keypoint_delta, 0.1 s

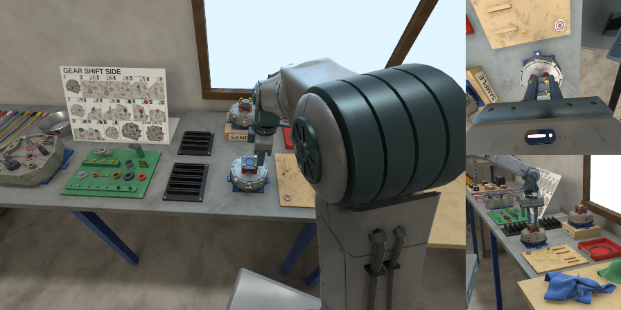R 88 486 447, 0 100 0, -14 0 -99, 21. Base. Head 21 46. Camera 617, 0 72 69, 100 0 0

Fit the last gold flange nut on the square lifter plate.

R541500514483500498515500500 B500500500 E499500
